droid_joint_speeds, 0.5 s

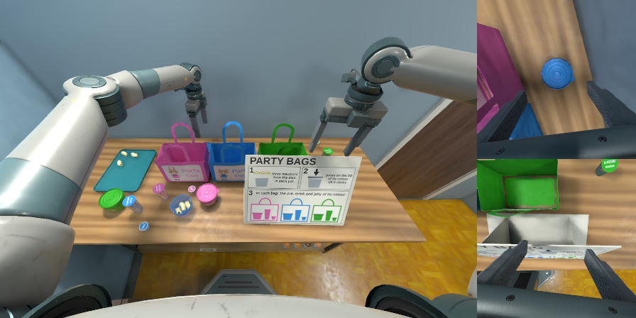R joints 105 58 -93 121 102 -94 72, 501 -298 290, 0 0 -100, -15 -99 0, 101. L joints 92 18 -104 51 -80 81 -67, 790 189 155, -1 0 -100, 99 -16 -1, 106. Torso joints 780. Base. Head 0 49. Camera 135 -1 662, 66 0 -75, 0 -100 0

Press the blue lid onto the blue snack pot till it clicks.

[0.00, 0.00, 0.00, 0.00, 0.00, 0.00, 0.00, 0.21, -0.10, -0.02, -0.01, -0.05, -0.04, -0.09, -0.02, 0.17, 0.000, 0.000, 0.000, 0.000, 0.00, 0.00]
